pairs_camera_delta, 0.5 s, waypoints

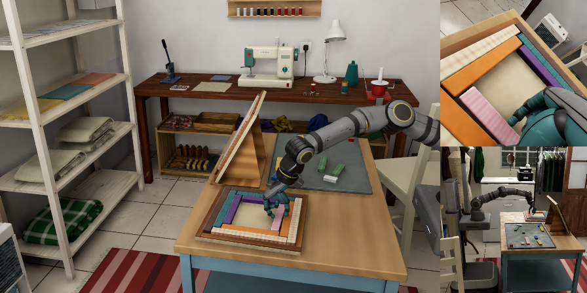R 178 203 1184, 30 90 31, -91 18 37, 17, tips 13 19 104, 13 60 105, 5 37 61. Base. Camera 702, -3 -91 -40

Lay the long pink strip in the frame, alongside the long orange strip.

position x=+1 y=+0 z=+0 rotation rx=+0.1 ry=+0.3 rz=+0.0 thumb thumb_x=+0 thumb_y=+0 thumb_z=+0 index index_x=-1 index_y=-1 index_z=+0 middle middle_x=-1 middle_y=+0 middle_z=+1 | base forward=+0 left=+0 turn_left=+0.0
